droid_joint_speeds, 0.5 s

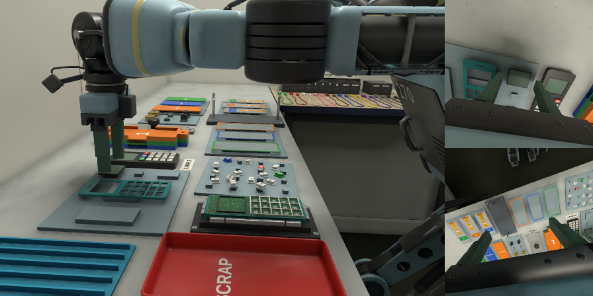R joints 158 34 -88 102 -54 105 -107, 409 -139 321, 0 0 -100, 0 100 0, 110. L joints 118 21 -88 49 88 -90 -147, 678 230 37, 0 0 -100, 10 -100 0, 60. Torso joints 373. Base. Camera 399 785 250, 14 -94 -31, -99 -15 2

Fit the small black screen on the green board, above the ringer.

[0.00, 0.00, 0.00, 0.00, 0.00, 0.00, 0.00, 0.00, -0.03, 0.00, 0.00, 0.00, -0.01, 0.02, 0.00, 0.52, 0.000, 0.000, 0.000, 0.000]
